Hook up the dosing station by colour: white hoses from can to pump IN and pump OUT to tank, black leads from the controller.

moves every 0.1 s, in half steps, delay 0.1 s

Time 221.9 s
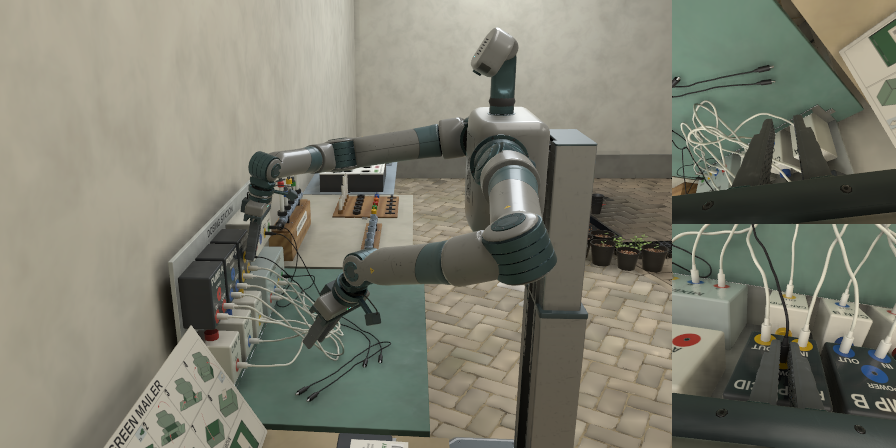C518 R436661668478597504488501401011e500603733 L482676572457581539434500425025e572593495

hold
hold
hold
hold
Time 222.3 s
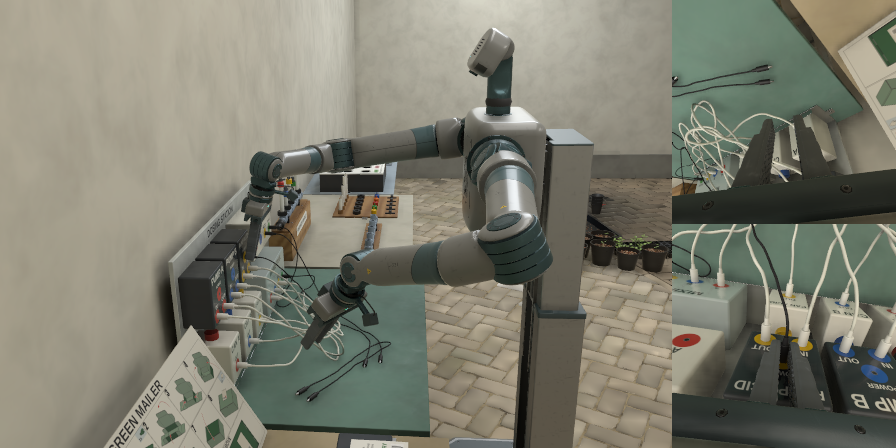C518 R436661668477597503488501401011e500603735 L481676572457581539434500425025e572593495

hold
hold
R502500502500500500511
hold
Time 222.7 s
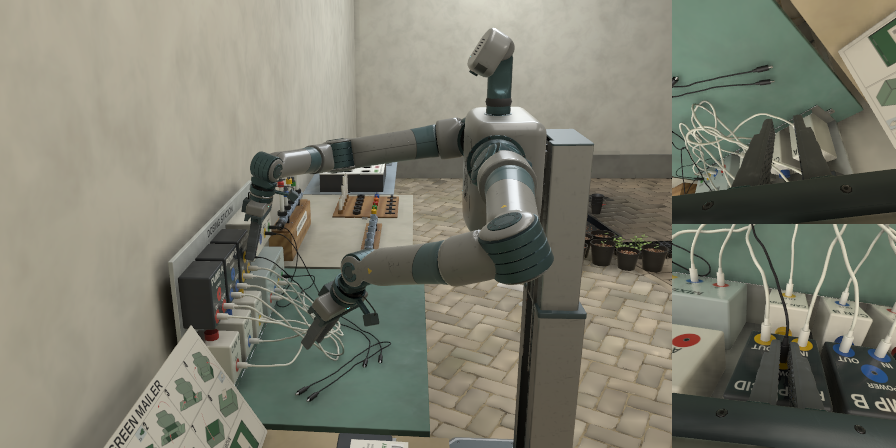C518 R436661668476597503488501401012e500603735 L481676572457581539434500425025e572593495

hold
R504498502
R513486507 L507500509498512500497
R530464517500496502500 L514506521496532498500
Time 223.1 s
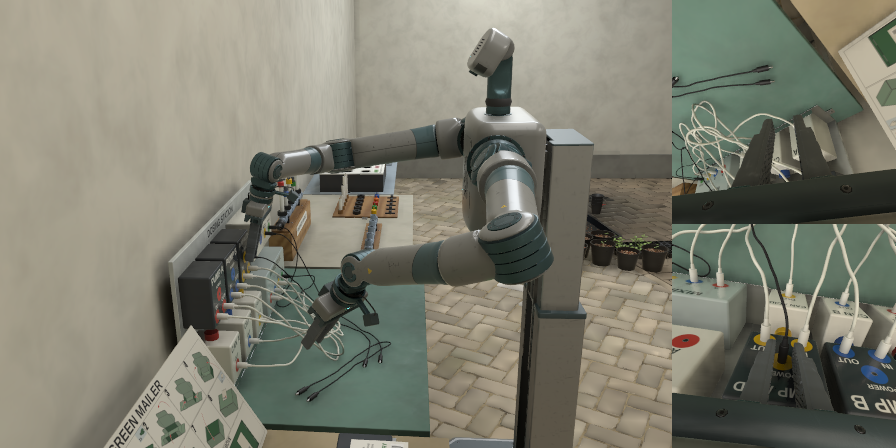C518 R436661667477597504488501401022e500604735 L481676572457581539434500425024e572592495

R546452537499488508500 L522514534496556496500
R559458566499480512500 L531518545496574496500
R566476591500474516500 L536518550496584496500
R570490605500470518500e552510647 L538518552494590499500
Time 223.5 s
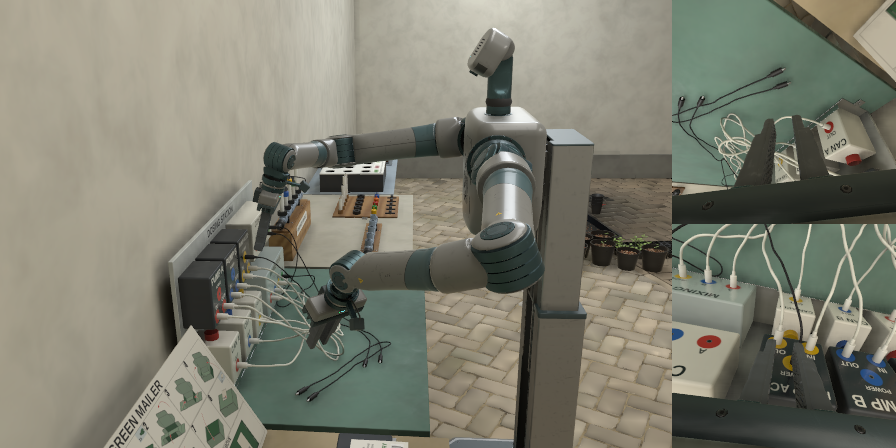C518 R443655674471596502496500400022e502602745 L485679577472583548414500450022e569596496

R570498611500468518500e565510652 L540520550492594499500
R568500611500466518500e574510647 L541522548492596499500
R570504611498468516500e588514647 L541522544492596501500
R570508611498468514500e600514644 L539522542492596501500
